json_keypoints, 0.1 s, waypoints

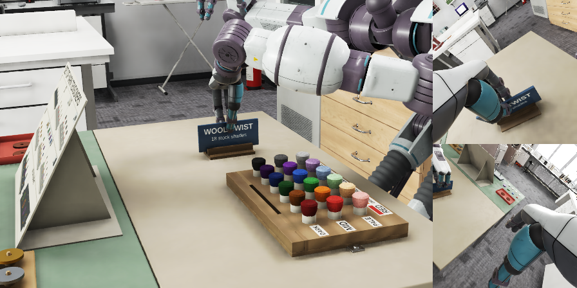R 471 -364 1157, 0 0 -100, 100 0 0, 119, tips 21 -14 152, 30 130 154, 6 130 155. L 747 42 930, 0 -1 -100, 25 97 -1, 1, tips 21 -45 153, 33 -66 154, 9 -67 154. Base. Camera 1621 1328 1366, -52 -80 -30, -83 55 -4
{"right": {"points": [470.6, -363.5, 1276.6, 401.1, -363.6, 1156.6, 540.1, -363.6, 1156.6], "thumb": [21.3, -13.6, 151.9], "index": [29.9, 129.6, 153.6], "middle": [5.8, 130.3, 154.5]}, "left": {"points": [747.2, 42.6, 1050.1, 749.6, 52.0, 930.0, 744.3, 31.6, 930.2], "thumb": [21.4, -44.8, 152.5], "index": [33.4, -65.8, 154.5], "middle": [8.8, -66.7, 154.1]}, "base": [0.0, 0.0, 0.000]}

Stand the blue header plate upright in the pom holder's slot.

{"right": {"points": [470.6, -363.0, 1276.9, 401.2, -363.0, 1156.9, 540.2, -363.0, 1157.0], "thumb": [21.2, -13.5, 151.9], "index": [30.0, 129.5, 153.6], "middle": [5.7, 130.2, 154.5]}, "left": {"points": [752.6, 50.8, 1080.1, 755.0, 59.8, 960.1, 750.0, 40.4, 960.2], "thumb": [23.3, -59.4, 147.5], "index": [31.9, -58.7, 151.6], "middle": [8.2, -60.1, 151.2]}, "base": [0.0, -0.1, 0.000]}
